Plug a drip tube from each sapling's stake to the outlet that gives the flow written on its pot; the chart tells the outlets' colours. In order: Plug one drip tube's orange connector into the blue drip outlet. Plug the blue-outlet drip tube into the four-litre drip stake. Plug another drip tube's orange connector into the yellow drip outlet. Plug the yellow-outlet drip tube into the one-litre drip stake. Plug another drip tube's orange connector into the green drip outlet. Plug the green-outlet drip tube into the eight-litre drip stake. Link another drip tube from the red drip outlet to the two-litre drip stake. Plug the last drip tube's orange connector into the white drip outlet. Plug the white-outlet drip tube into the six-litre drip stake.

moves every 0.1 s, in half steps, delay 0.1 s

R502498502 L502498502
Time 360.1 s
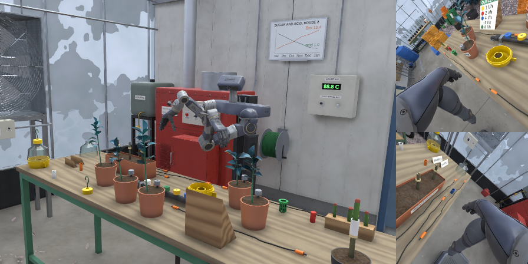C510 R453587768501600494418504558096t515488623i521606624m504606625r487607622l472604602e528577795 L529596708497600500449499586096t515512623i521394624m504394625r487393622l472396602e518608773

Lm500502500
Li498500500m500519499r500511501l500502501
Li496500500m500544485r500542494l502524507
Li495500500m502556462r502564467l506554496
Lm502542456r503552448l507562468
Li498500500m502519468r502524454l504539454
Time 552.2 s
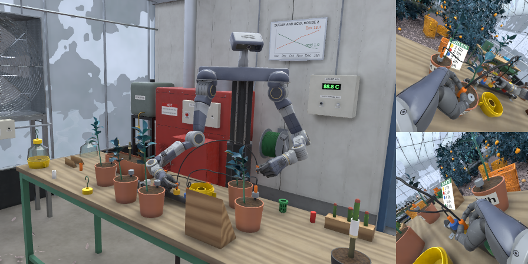C510 R480634626587535464466488407001t519535605i519557607m506545562r490543556l478542551e498590711 L572609623416545530534500594003t519466607i519443608m506454562r490456556l478458551e650587705

Rt502523486i505478483 L500498502
Ri505479484 Lt498488494
Rt500511494i502489493
R503506505t500499500i500499500
Rt500498500i500501500
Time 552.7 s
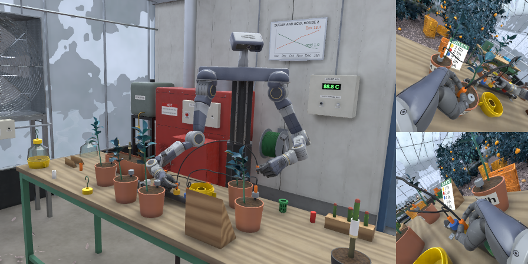C510 R480634625587535464466488407001t519535605i518558607m506545562r490543556l478542551e498590711 L572609623416545530534500594003t517466606i518443608m506454562r490456556l478458551e650587705

Rt500497501i500502500
R501504504t499496501i500503500
Rt499494500i500506500m500499503r500499502l500498502
R501496504503500496500t498495500i499506500m500499506r500497504l500499504 Lt502490495i503513491
R503484507509500496500t498498500r500498507l500498508
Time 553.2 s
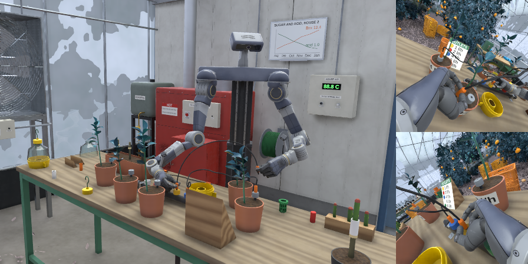C510 R480634625587535465467489406010t519529606i518563607m506544564r490542557l478541552e498590711 L572609623416545530534500594002t516466606i518443608m506454562r490456556l478458551e650587705

R503476505513500495500m500500506r500500504l500498508
R504472503513500495500m500500506r500500503l500500504
R502478502509500496500m500500505r500500502l501500502
Rl501500500
Rm500500502r500500502
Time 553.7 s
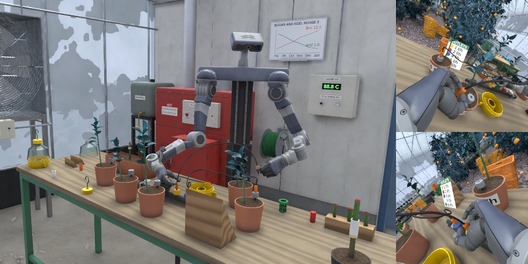C510 R480629626588535469467500406012t517528606i517566607m506544573r490541564l479540559e501591713 L572609623416545530534500594003t517466606i518443608m506454562r490456556l478458551e650587705

Rr500500502
hold
Rt500502500i500498500
R500498502t500505500i500496500
R497496504500502500500
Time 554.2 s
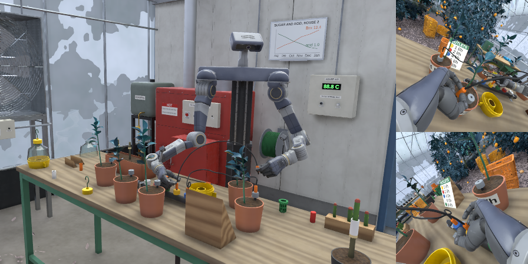C510 R480629626588535469467500406011t517529606i517565607m506543574r490541566l479539559e500591712 L572609623416545530534500594003t517466606i518443608m506454562r490456556l478458551e650587705

Ri500496500
Ri500496500
Rt500501500i500496500
Rt500502500i500495500
Rt500503500i500495500
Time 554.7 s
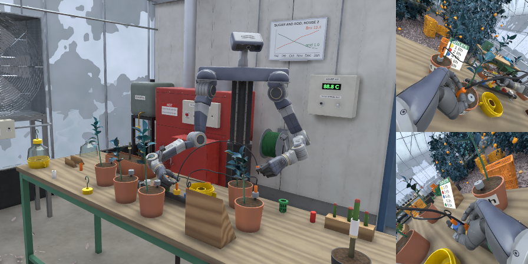C510 R480628626588535468466500406003t517533606i518559608m506543574r490541566l479539559e501592713 L572609623416545530534500594003t517466606i518443608m506454562r490456556l478458551e650587705

Rt500503500i500495500
Rt500503500i500495500
Rt500503500i500495500
Ri501495499
Rt500503500i501495499
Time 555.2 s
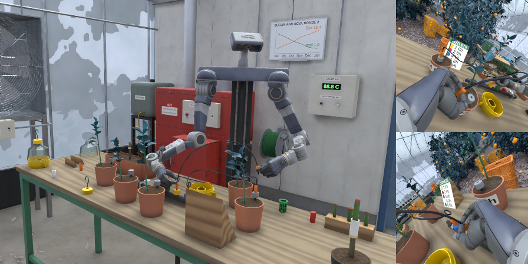C510 R480628626588535468466500406000t517536607i519554609m506543574r490541566l479539559e501592713 L572609623416545530534500594003t517466606i518443608m506454562r490456556l478458551e650587705

Rt500505499i501494498
Rt500503499i500499499
Rt501509495i502491494m500500499r500500499
Rt503519488i504483487m500500497r500500497l500500498
R502504500t504526480i506476479
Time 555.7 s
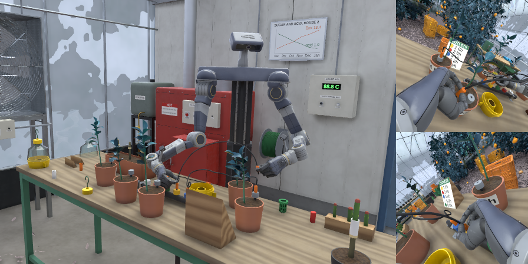C510 R480628626588535468466500406000t517537607i519553609m506543574r490541565l479539559e501592713 L572609623416545530534500594003t517466606i518443608m506454562r490456556l478458551e650587705

R502510500t504526480i506476479m500500497r500500497l501500497
R502514502m500500497r500500497
R501520504m500500497l501501498
R501520504m500500497r500500497l500500498
R502518502m500500497l500500498
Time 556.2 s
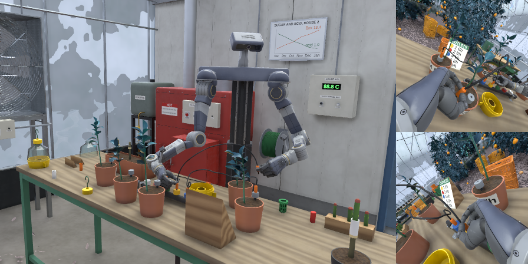C510 R480630626588535467466499406000t518539606i519552608m507544569r490541561l479540556e500591712 L572609623416545530534500594003t517466606i518443608m506454562r490456556l478458551e650587705

Rm500500497r500501497l500500498
Rm500500497l500501498
Rm500500497r500501498l500501498
Rr500501498l500501498
Rm500501498
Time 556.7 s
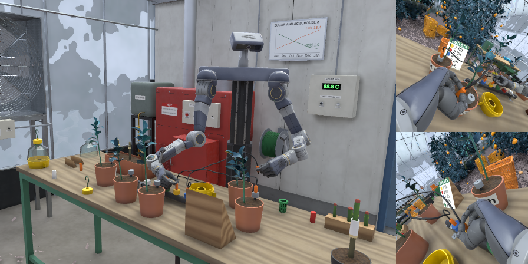C510 R479630625588535467465499406000t518539606i519552607m507544564r490541557l479541552e500591712 L572609623416545530534500594003t517466606i518443608m506454562r490456556l478458551e650587705

Rr499501499l500501499
Rr499501499
Lt502490496
hold
hold
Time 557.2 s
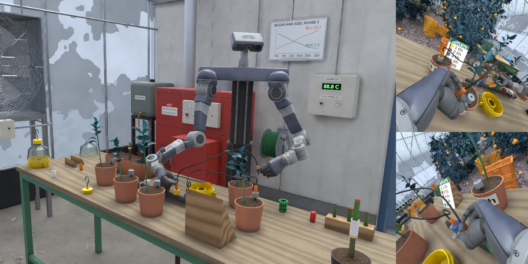C510 R479630626588535467465499406000t518539606i519552607m507545563r490543556l478542551e500591712 L572609623416545530534500594003t517466606i518443608m506454562r490456556l478458551e650587705

hold
hold
hold
R507524507
R506534509
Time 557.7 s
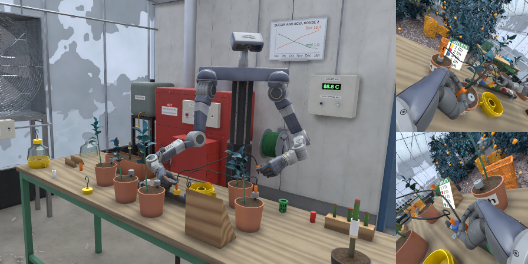C510 R479630626588535467465499406000t518539606i519552607m507545563r490543556l478542551e500591712 L572609623416545530534500594003t518466606i518443608m506454562r490456556l478458551e650587705

R506544509
R506554509
R506558511t503524483i505477482
R506554511
R491506494500500498500
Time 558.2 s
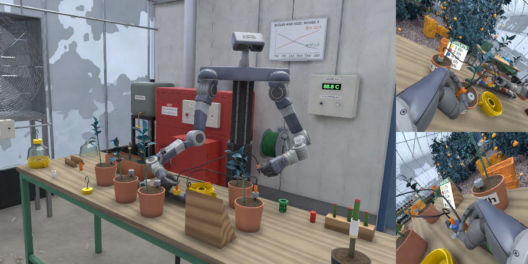C510 R480631626588535466465496406000t519539605i520552606m507545563r490543556l478542551e498590710 L573608624416545530534500594003t518466606i518443608m506454562r490456556l478458551e650587705

R491508494500500498500 L491502494
hold
Rt503525482
Ri505478481
R500512502
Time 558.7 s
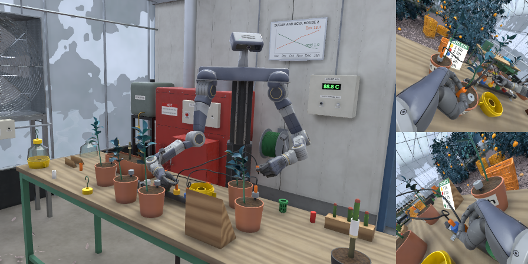C510 R479631625588534466465496406000t518539606i519551607m507545563r490543556l478542551e498590710 L572609623416545530534500594003t518466606i518443608m506454562r490456556l478458551e650587705

Rt503522485i505480484m500500501r500500501
R498512502t501511493i502493493m500499505r500499504l501499503
Rt499495499i499510499m500500507r500498508l501497505
R498512502t499489502i498516501m500499509r500499506l500498504
Rt498487503i498517501
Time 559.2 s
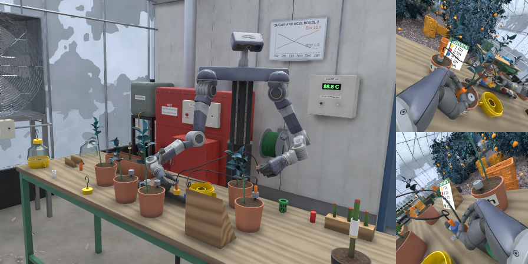C510 R479631625588534466465496406000t520537604i519555606m507544568r490541561l479540555e498590710 L572609623416545530534500594003t518466606i518443608m506454562r490456556l478458551e650587705

Rt496487503i499510501r500500502l500500502
R495498503t497492500i500502500m499500502r500500502
R490492508t499499499r500500502
R482490511t500503499m500500501r500500502l501500502
R473486513
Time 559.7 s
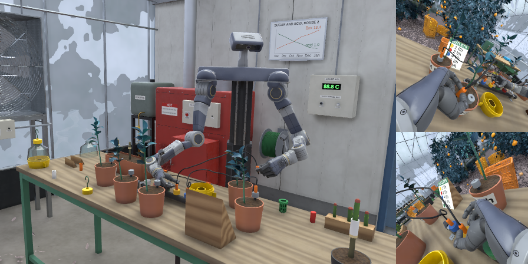C510 R477632625588534466465497406017t517524607i518567608m506543574r490541565l478539558e497590710 L572609623416545530534500594003t518466606i518443608m506454562r490456556l478458551e650587705

R475488511r500499501
R489494506l500500501
Rt500501500
hold
hold
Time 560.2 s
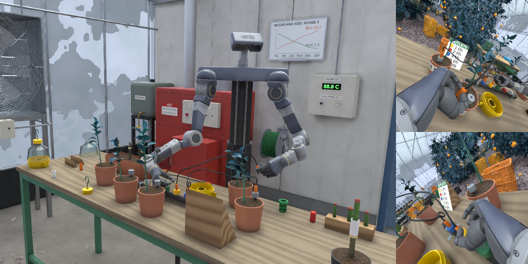C510 R473630627588534466465497406013t517527607i518567608m506543574r490540566l478539559e495589710 L572609623416545530534500594003t518466606i519443608m506454562r490456556l478458551e650587705

hold
R488484510501502504500
R474466515504504509500
R473446521509506514500
R479430524511506516500
R483426523511506516500
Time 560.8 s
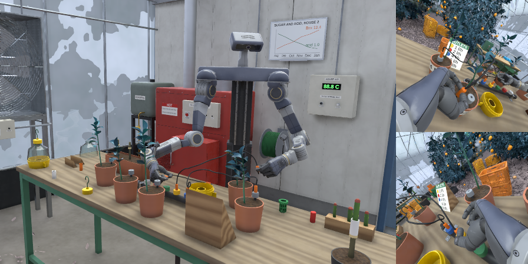C510 R468621630583543465462498408013t517527607i518567608m506543574r490540566l478539560e499591714 L572609623416545530534500594003t518466606i519443608m506454562r490456556l478458551e650587705

R486434520509506514500
R489450516506504511500
R490466510505502507500
R493484507
R497494504
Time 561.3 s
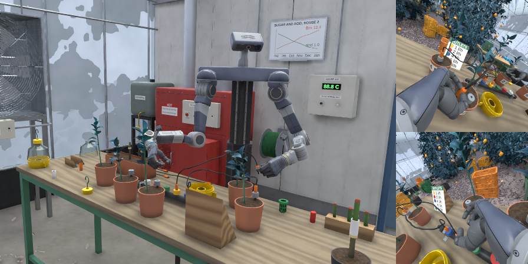C510 R464608634576554465458501409013t517527607i518567608m506543574r490540566l478539560e500592715 L572609623416545530534500594003t518466606i519443608m506454562r490456556l478458551e650587705

hold
hold
L484498507500500502500
L467500514501500506500
L451502519502500511500
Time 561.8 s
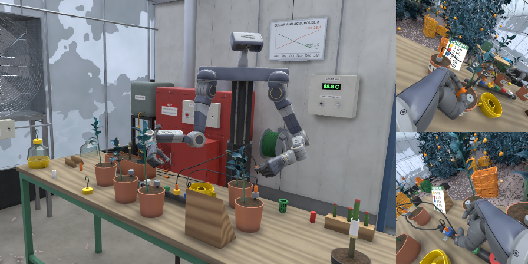C510 R464608634577554465458501409013t517527607i518567608m506543574r490540566l478539560e500592715 L568609624415543531534500594003t518466606i519443608m506454562r490456556l478458551e648588706

L445502519504500513500
L454506517503500515500
L469508514504498513500
L482508509502498509500e487502504
L491506506e498498498
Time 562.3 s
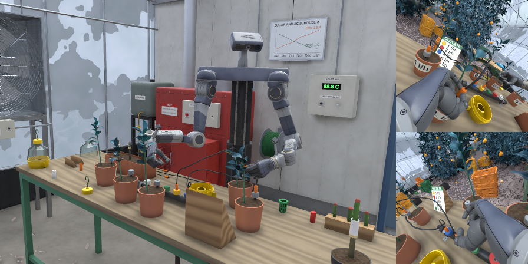C510 R464608634577554465458501409013t517527607i518567608m506543574r490540566l478539560e500592715 L557610628411533531533501594003t518466606i519443608m506454562r490456556l478458551e641591708

L497504504e501500496
Le499502496
hold
hold
hold
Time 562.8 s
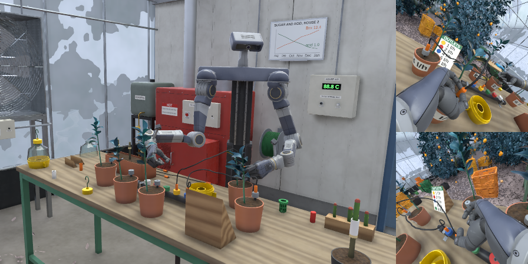C510 R464608634577554465458501409013t517527607i518567608m506543574r490540566l478539560e500592715 L556611628411532531533501594003t518466606i519443608m506454562r490456556l478458551e641591708

hold
L504500503
hold
hold
L502498502
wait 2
L502500502498502500500
L502502502
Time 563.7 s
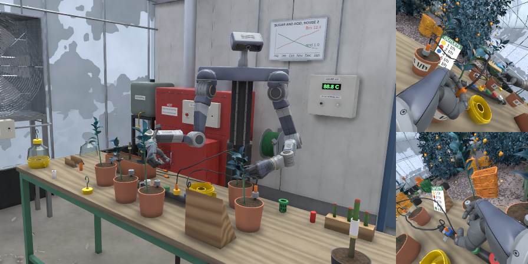C510 R464608634577554465458501409013t517527607i518567608m506543574r490540566l478539560e500592715 L557611628411533531534502594003t518466606i519443608m506454562r490456556l478458551e641591708

L502504502
L502506502
L502506502
L502506502
L504508503
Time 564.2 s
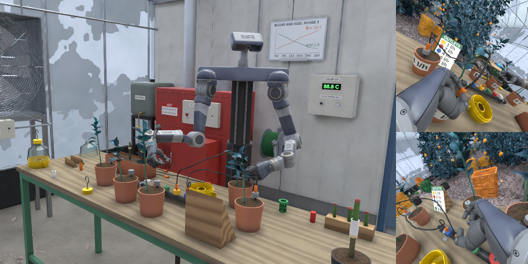C510 R464608634577554465458501409013t517527607i518567608m506543574r490540566l478539560e500592715 L557612628411533532534502594003t518466606i519443608m506454562r490456556l478458551e640591708

L504508503t501487495i503515488
L504510503t502485493i504517486
Lt501482491i504519484
L504508503t502480490i505521483
Lt502478488i505523481
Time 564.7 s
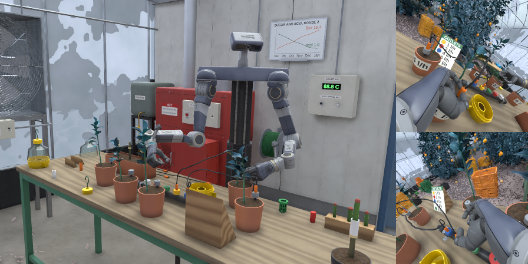C510 R464608634577554465458501409013t517527607i518567608m506543574r490540566l478539560e500592715 L557613628411532531534502594002t519466606i519443607m506454562r490456556l478458551e640591708

Lt502477487i505524480
hold
hold
hold
hold
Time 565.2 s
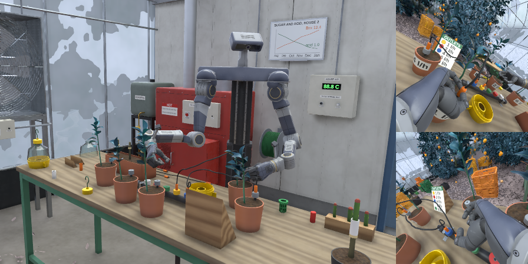C510 R464608634577554465458501409013t517527607i518567608m506543574r490540566l478539560e500592715 L557613628411533531534502594002t519465606i519443608m506454562r490456556l478458551e640591708

hold
L504512503
L504518503
L504516503
hold
L504506503
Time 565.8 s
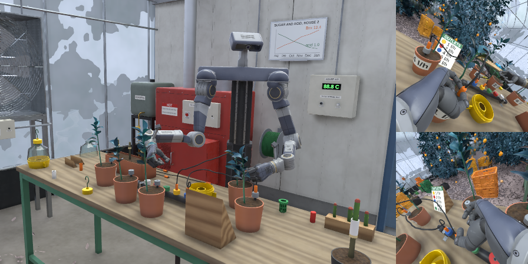C510 R464608634577554465458501409013t517527607i518567608m506543574r490540566l478539560e500592715 L557614628411532531534502594002t520465606i519443608m506454562r490456556l478458551e640591708

L504498503
hold
L502498502
Li506524479
hold
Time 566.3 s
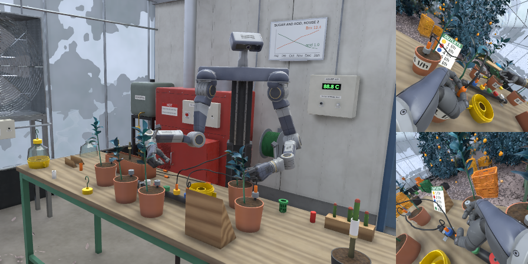C510 R464608634577554465458501409013t517527607i518567608m506543574r490540566l478539560e500592715 L557614628411533532534502594002t519465606i519443608m506454562r490456556l478458551e640591708

Lt500483491i504519485
Lt500493497i502509495
Lt500501500i501500500
Lt500502500i500498500
Lt500503501i499497500
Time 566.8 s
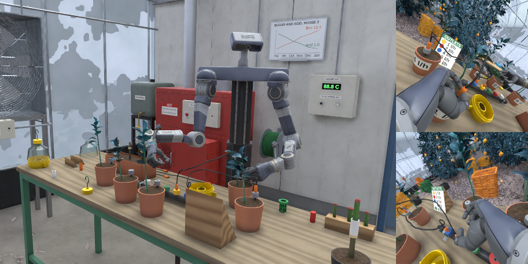C510 R464608634577554465458501409013t517527607i518567608m506543574r490540566l478539560e500592715 L557614628411533532534502594004t519467606i519441608m506454562r490456556l478458551e640591708

L501500504t500504501i499496500
Lt499507500i499493499m500501505r500500503l500500502
Lt498504500i499494500m500502507r500502505l501502505
Lt498501499i499497500m500501508r500503507l501503506
Lm500501507r500502504l501501503
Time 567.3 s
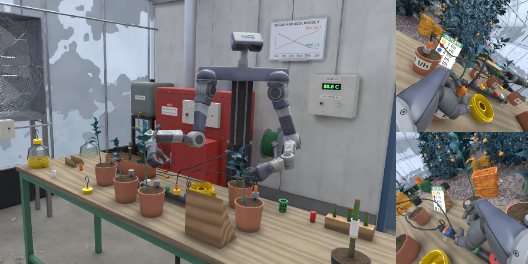C510 R464608634577554465458501409013t517527607i518567608m506543574r490540566l478539560e500592715 L557614628411533532534502594013t518473607i517434608m506456569r490458560l478460555e640592708

Lm500500505l500500502
Lr500500502l500500502
Lm500500502
hold
Lr500500502l501500501
L502490502
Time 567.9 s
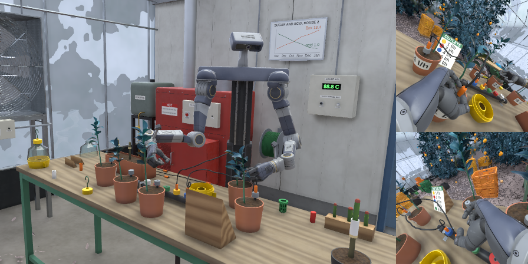C510 R464608634577554465458501409013t517527607i518567608m506543574r490540566l478539560e500592715 L557614628411533532534502594012t517472606i517434608m506457574r490459564l478460558e640592708

L501478504502500498500
L501474506r500501501l500501501
L503476507502500500500
L501484504e511496496
L502492502
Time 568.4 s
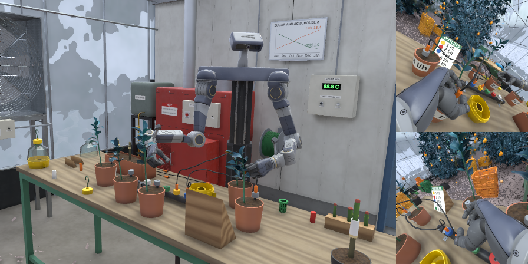C510 R464608634577554465458501409013t517527607i518567608m506543574r490540566l478539560e500592715 L557608629411533532534500594012t517472606i517434608m506457574r490460566l479461560e642591708

L502498502
hold
Lt500497500i500504500
L498500502t500495500i501505500
L496498499i501505500
L496498499i501505500
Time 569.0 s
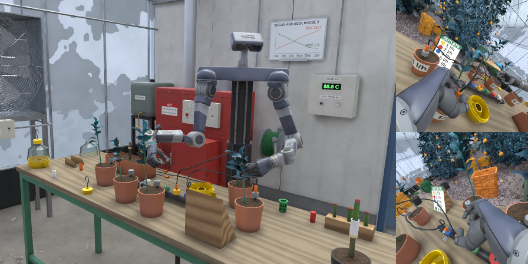C510 R464608634577554465458501409013t517527607i518567608m506543574r490540566l478539560e500592715 L557608628411533532534500594006t517468606i518438608m506457574r490460566l479461560e642591708

Li500505500
Lt500499500i500505500
Lt500498500i500505500
Lt500497500i501505500
Lt500497500i501505499
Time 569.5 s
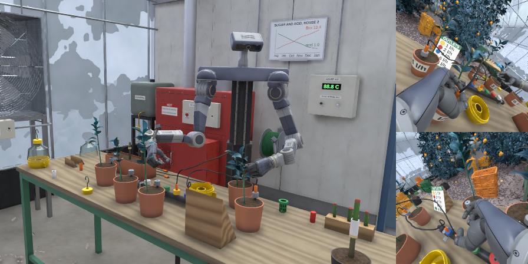C510 R464608634577554465458501409013t517527607i518567608m506543574r490540566l478539560e500592715 L556608628411533532534500594000t517465606i519445608m506457574r490460566l479461560e642591708

Lt500497500i501505499
Lt500496500i501505498
Li501505498
Lt500499499i500503498
Lt501488493i502512492m500500498r500500498l500499498
